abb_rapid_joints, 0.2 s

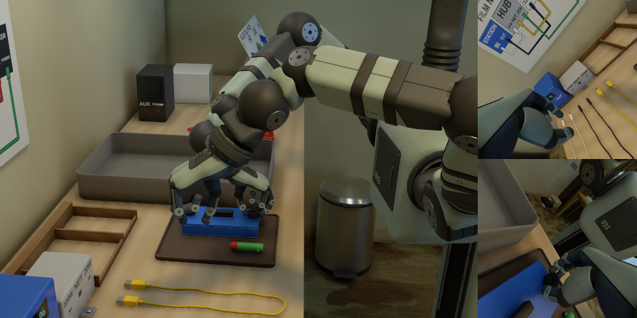R joints 137 -6 29 93 5 -81 -160, 386 -52 51, -1 -1 -100, -100 -10 1, 20, tips 13 24 104, 20 56 105, 5 57 105, -8 36 47. L joints 164 41 39 106 59 -19 -32, 498 271 221, 0 0 -100, -100 0 0, 11, tips 13 -23 104, 13 -56 105, 5 -37 62, -8 -34 56. Torso joints 555. Base. Camera 470 987 630, -5 -91 -40, -100 5 1
T_ROB_R: MoveAbsJ [137.1,-5.8,28.9,92.7,5.3,-81.1,-160.3], vmax, fine, tool0;
T_ROB_R: g_MoveTo 19.7;
T_ROB_R: Set_thumb [13.0,23.9,104.0];
T_ROB_R: Set_index [20.1,55.8,104.5];
T_ROB_R: Set_middle [4.7,56.7,105.0];
T_ROB_R: Set_ring [-8.4,35.7,47.2];
T_ROB_L: MoveAbsJ [163.7,41.2,39.0,105.7,59.2,-19.2,-32.5], vmax, fine, tool0;
T_ROB_L: g_MoveTo 10.9;
T_ROB_L: Set_thumb [12.9,-22.7,104.3];
T_ROB_L: Set_index [12.6,-55.7,105.1];
T_ROB_L: Set_middle [5.1,-36.8,62.5];
T_ROB_L: Set_ring [-8.4,-33.6,55.5];
Set_torso [554.9];
Set_base [0.0,0.0,0.0];

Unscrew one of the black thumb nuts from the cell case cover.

T_ROB_R: MoveAbsJ [135.6,4.2,31.2,96.7,1.3,-73.6,-139.1], vmax, fine, tool0;
T_ROB_R: g_MoveTo 19.6;
T_ROB_R: Set_thumb [12.9,24.2,103.8];
T_ROB_R: Set_index [19.9,56.5,104.9];
T_ROB_R: Set_middle [4.2,57.4,105.0];
T_ROB_L: MoveAbsJ [163.6,41.1,39.0,105.7,59.2,-19.2,-32.4], vmax, fine, tool0;
T_ROB_L: g_MoveTo 11.4;
T_ROB_L: Set_thumb [13.0,-22.6,104.3];
T_ROB_L: Set_index [12.4,-56.6,105.7];
T_ROB_L: Set_middle [5.1,-36.7,62.3];
T_ROB_L: Set_ring [-7.6,-33.6,55.6];
Set_base [0.1,0.0,0.0];
